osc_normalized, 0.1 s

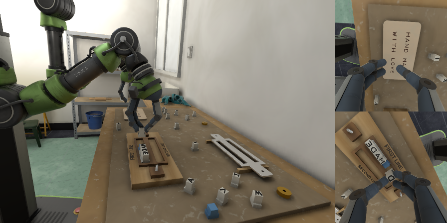R 533 -149 897, -7 0 -100, -97 24 6, 8, tips 0 -13 145, 12 13 147, -12 10 146. L 413 221 900, -1 0 -100, 97 23 -1, 22, tips 0 20 146, 12 -19 147, -12 -19 146. Base. Camera 596 -625 1080, 2 96 -27, 100 0 7

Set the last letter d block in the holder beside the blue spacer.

[0.001, 0.002, -0.031, 0.000, 0.000, 0.000, 1.00, 0.000, 0.000, 0.000, 0.000, 0.000, 0.000, 0.000, 0.000, 0.000, 0.000, 0.000, 0.000, 0.000, 0.000, 0.000, 0.66, 0.000, 0.000, 0.000, 0.000, 0.000, 0.000, 0.000, 0.000, 0.000, 0.000, 0.000, 0.000]
